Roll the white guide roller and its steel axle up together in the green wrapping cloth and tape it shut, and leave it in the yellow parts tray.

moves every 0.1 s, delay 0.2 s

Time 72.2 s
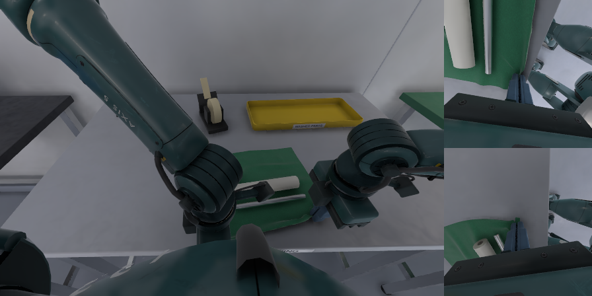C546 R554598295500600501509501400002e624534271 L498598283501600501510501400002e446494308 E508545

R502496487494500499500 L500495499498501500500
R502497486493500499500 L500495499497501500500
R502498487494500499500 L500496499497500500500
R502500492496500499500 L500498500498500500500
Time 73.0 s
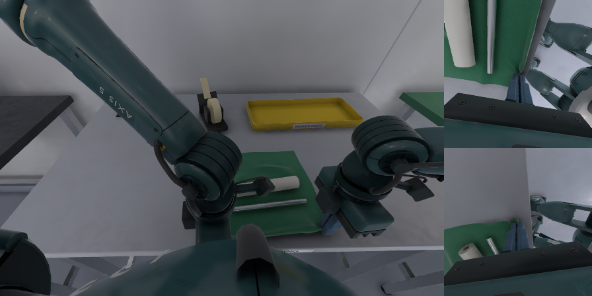C546 R555596288501599488510488401002e625534270 L497595282500600496509496401002e443495309 E508545

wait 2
R499491505499500500500 L499494504497500500500
R498483511498500500500 L499487509494500500500
R497478514497500500500 L498484512492499499500
R497478516496500500500 L498483513492499499500
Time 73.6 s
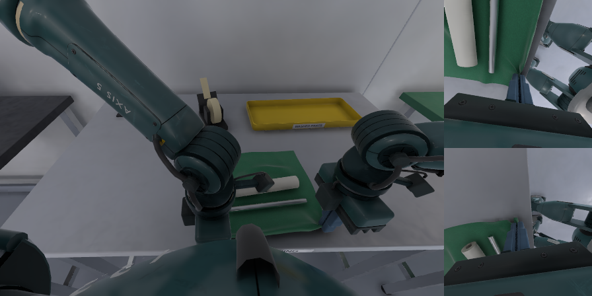C546 R554593290501599487510487401002e624532272 L497593284500600492509492401002e438496310 E508545

R497479519495500500500 L498483516493500499500
R498482521495500499500e489489513 L499484518493500500500
R498484523495500499500 L499486519493500500500
R498485523494500499500 L498488519493500499500
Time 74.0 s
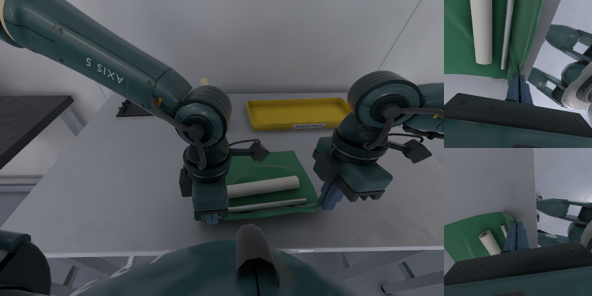C546 R553584298501598480509480402002e620528276 L497586291502598481510481402002e428501310 E508545

R497487523494500500500 L498490519493500499500
R497490523494500500500 L498492519494500499500
R498496522494500499500 L499496519494500500500
R498500521494500499500 L498499518494500500500e499508504
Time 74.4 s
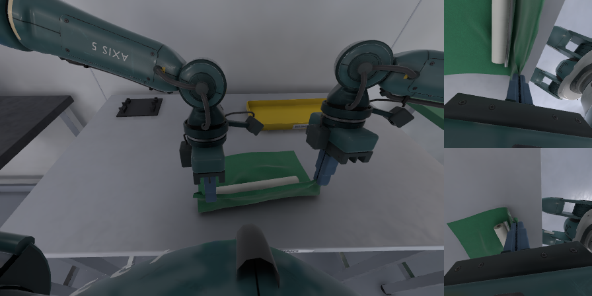C546 R552578308502596472509472405002e614526283 L496581299503596471510471405002e423505311 E508545

R498502521494500499500 L498501518494500500500e500508504
R498502521495500499500 L499501518494500499500e500509504
R498506520494500499500 L498505517493500499500
R498511519493500500500e482501514 L498510517493500499500
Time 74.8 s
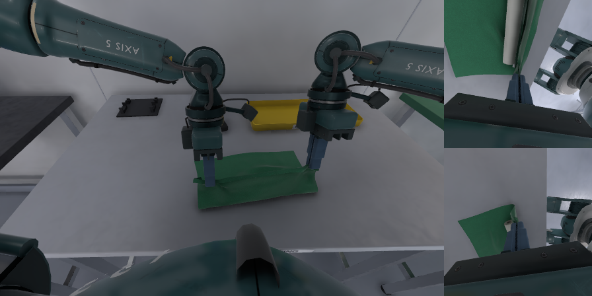C546 R551579317503593463509463407002e607527289 L495581307504593463509462408002e423509313 E508545

R498517519492500500500e479500515 L499513517492500499500
R498519518492500499500e478504515 L499515516492500499500
R499522513492500499500e480511514 L499517512492500499500
R499522508492500499500e482509511 L499518507492500499500
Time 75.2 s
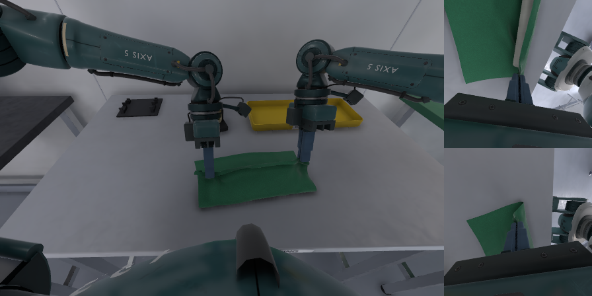C546 R551585325504588452508452413002e598529296 L494586314505588452509452413002e424516316 E508545

R500521502493500499500e486506508 L500517501493500500500
R500518498494500499500e491506505 L500515498495500500500
R501511497 L501509498
R500504499 L500503499499500500500
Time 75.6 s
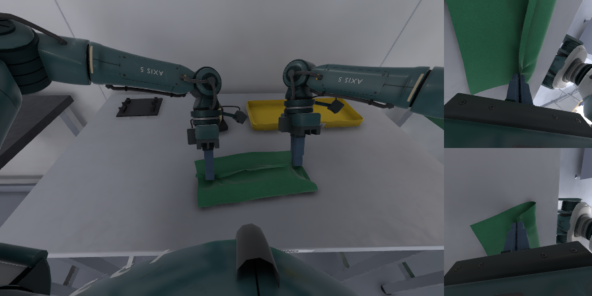C546 R550594326505582443508443418002e592532300 L494593316505582443508443418002e426523319 E508545

L500500500
hold
R500500500500500500530 L500500500500500500530
R500499500 L500499500
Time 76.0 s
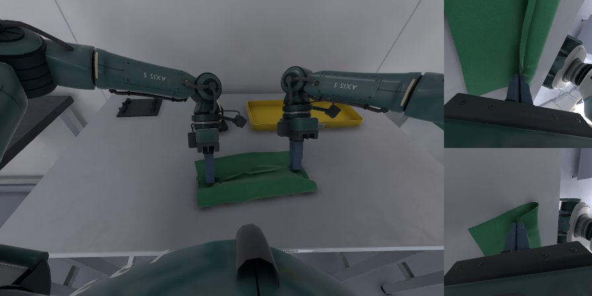C546 R550595326505582443508443419002e592532300 L494594316505582443508442419002e426524319 E508545

R500498501 L500498501
R500497502 L500497502
R500497502 L500497502
R499493505503498501500 L499493506503499500500
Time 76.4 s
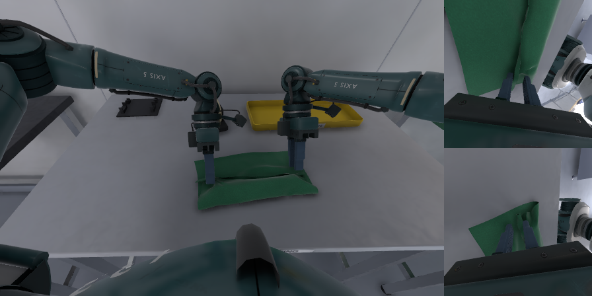C546 R550594326505582443508442419030e592532300 L494593316505582443508442419031e426524319 E508545

R498487511508497501500 L498488512508498501500
R497486518517497502500 L496487520517497502500
R495489524525497503500 L495490528526497503500
R494497526530498504500 L494497530530498504500
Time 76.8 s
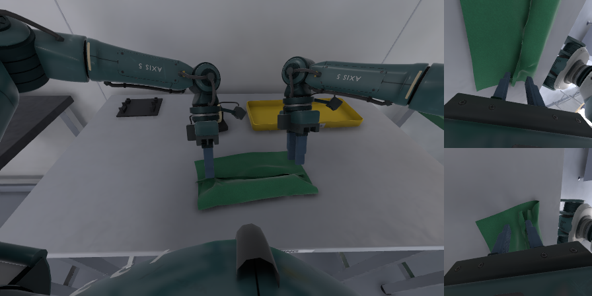C546 R550590331506589454512454412032e593528299 L493589321506589454511454412032e425518317 E508545

R494505524530499504500 L494505528529499504500
R496513518524500504500 L495514522523500504500
R497519511515500503500 L497519514515500502500e506493499
R499517506507500501500 L499516507508500501500
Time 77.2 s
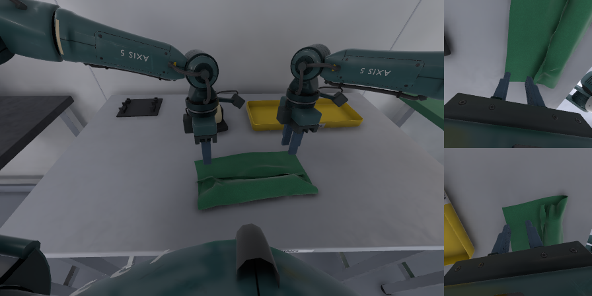C546 R547591341501600494515493401032e601525294 L491591333501600493515493401032e424510314 E508545

hold
hold
hold
R500501500 L500501500500500500497
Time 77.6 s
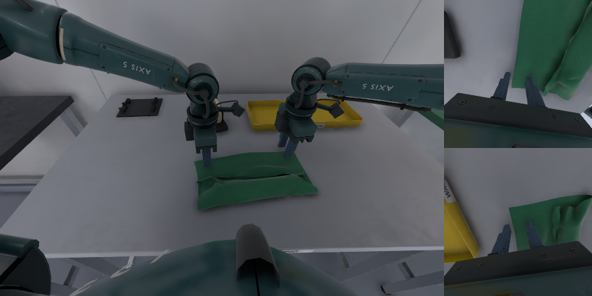C546 R547595343500600500515500401032e602527293 L491595334500600500515500401032e425509314 E508545

R500505500 L500504500
R500508501500501501500 L500507500
R500509501 L500509500
R500508500500500500500 L500508500
R500506500 L499507500
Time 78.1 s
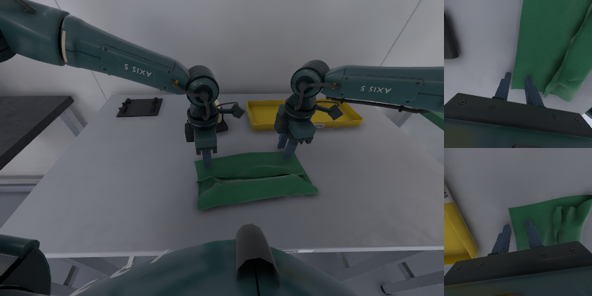C546 R547598343499600500514500401032e602528294 L491597334500600500515500401029e426510315 E508545

R500505500 L499506500
R500506500
hold
hold
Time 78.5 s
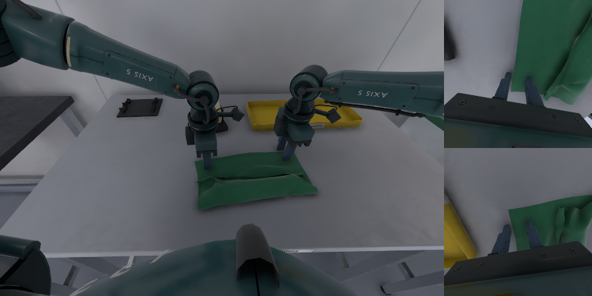C546 R547599343500600500515500401032e602529294 L491599335500600500514500401029e426511315 E508545

R500506501500500500468 L499506501500500501471
R499506502 L499506502
L499506503
R500506503
L498506503
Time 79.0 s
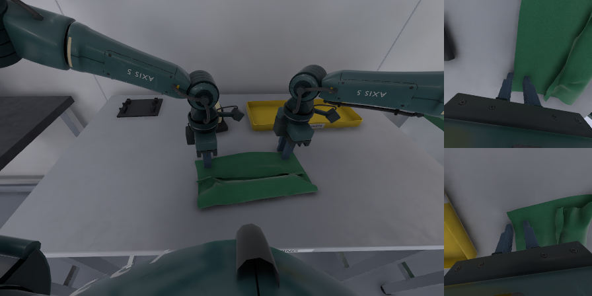C546 R547599343500600500515500401013e601529295 L491598335500600500514500401013e426511316 E508545

R500506503 L498506503
L498506503
R500506503 L498506503
hold
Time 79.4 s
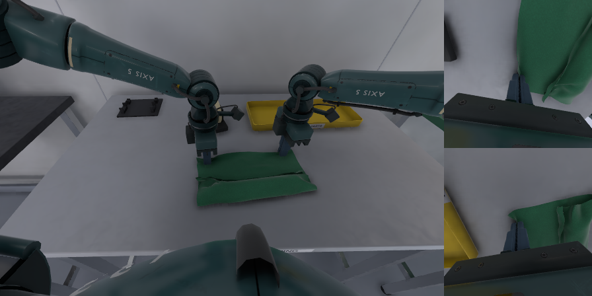C546 R547599344500600500515500401002e601529295 L491598336500600500514500401002e426511316 E508545

hold
hold
R501499500 L499500500
R501493498 L499493499501499501500
R501484494501500500500 L500484495
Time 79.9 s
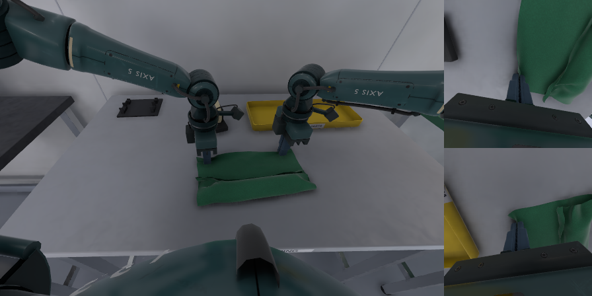C546 R547599345500600500515500401002e601529295 L491598336500600500514500401002e426511315 E508545

R501477491502500500500 L501477491502500500500
R502475489502500500500 L502476489502500500500
R503476486502500500500 L502476486502500501500
R503477484503500500500 L502477484503500501500
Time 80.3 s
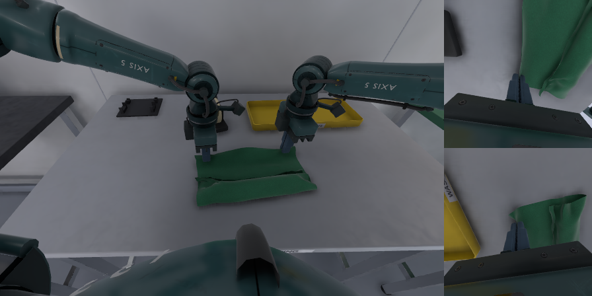C546 R547592342500600502515502401002e604525291 L491591333500600502515502401002e424506312 E508545

R502477482503500501500 L503477483503500500500
R503480480503500501500 L503480480503500500500
R504484477503500500500 L503484478503500501500e502482489
R504487475504500500500 L504488475504500501500
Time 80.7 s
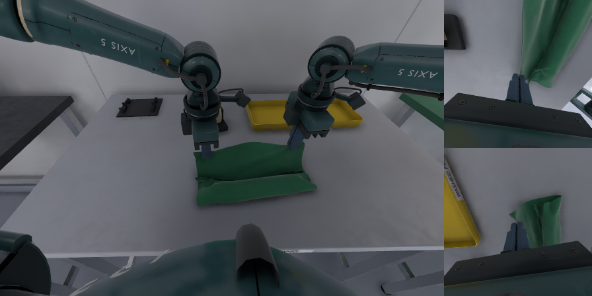C546 R548582334499600506515506401002e610520286 L492581326499600506515506401002e423500308 E508545

R504491474505500501500 L504491474505500501500
R504497473505500501500e516496480 L504496474506500501500
R505500473505500501500 L504500473506500501500
R504505473505500501500 L504504474506500501500
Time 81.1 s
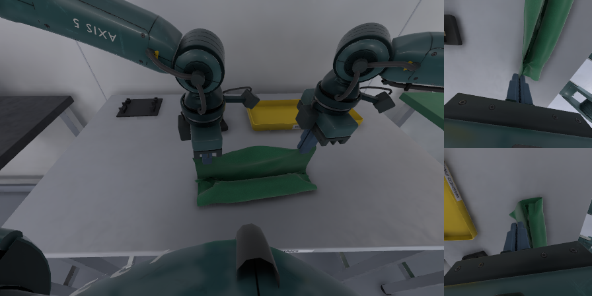C546 R550577324498599513515513402002e616518278 L493576315498599513515513402002e426492304 E508545

R504508475506500501500 L504508476506500501500
R503512477506500501500 L503512478505500501500
R503515481505500501500 L503514480505500501500
R503518484505500500500 L503517484505500500500e528492496
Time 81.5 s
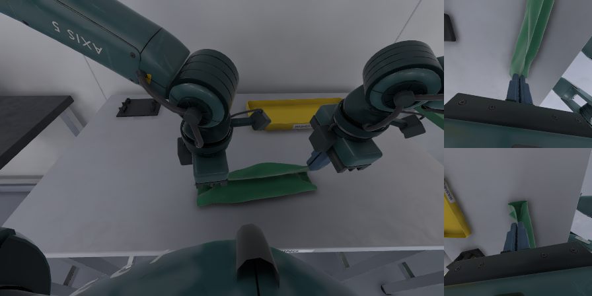C546 R552579313497598522514522404002e622520270 L495578304496598522514522404002e434487302 E508545

R502519487505500501500 L502519488505500500500e529495497
R501519491504500501500 L501519492504500500500e525500501
R501519495 L501519495503500500500e522505504
R500519499501500500500 L500519499
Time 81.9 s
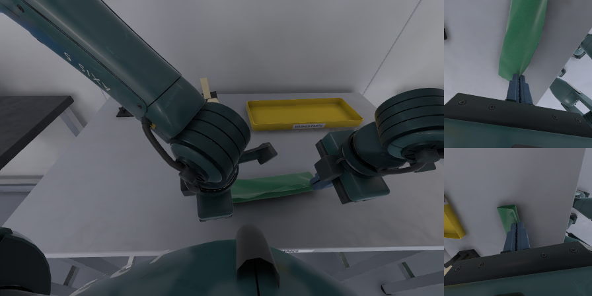C546 R552586306495596529514529405002e626524267 L496586298495596528514529405002e445485301 E508545

R500516500 L500516500
R500510500 L500509501
L500503500
hold
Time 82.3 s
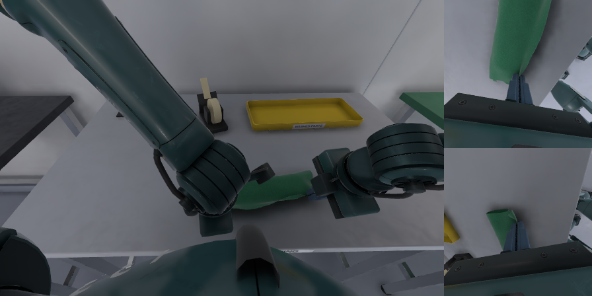C546 R553594305495595530514531406002e626528267 L496593297495595530514530406002e450488304 E508545

hold
R500499500500500500520 L500500500501500501535
R500499499 L501499499
R501498497499500500500 L501498497499500500500
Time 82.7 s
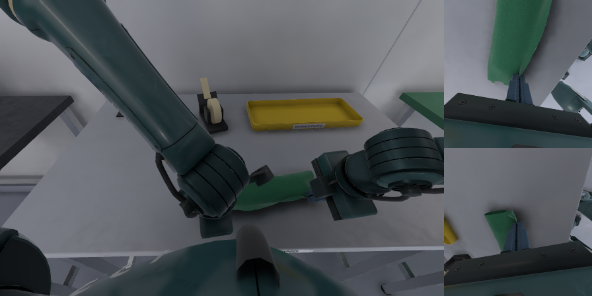C546 R553594305495595530514531406002e626528267 L496593297495595530514531406003e451488304 E508545

R501496496497500499500 L501496496497500499500
R501488496495500499500 L501492496496500499500
R502480498494500500500 L501488496496500499500
R507473512492500502500e500487494 L506483498494495499500
